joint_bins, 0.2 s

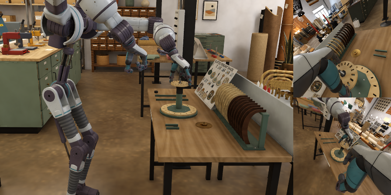R joints -4 138 -14 119 14 29 86, 522 -363 1124, -8 10 -99, 61 79 3, 23, tips 24 28 133, 25 88 135, 9 54 92. L joints 103 28 -100 102 53 -60 64, 726 -58 1018, -1 1 -100, -93 37 1, 74, tips 21 7 153, 21 -120 154, 9 -56 78. Torso joints 530. Base. Camera 880 -1811 1437, -19 94 -29, 98 21 2

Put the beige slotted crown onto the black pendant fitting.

128 128 128 128 128 128 128 50 128 128 128 128 128 128 128 128 128 128 128 128 128 128 128 128 126 128 128 128 128 128 128 128 128 128 128 128 128 128
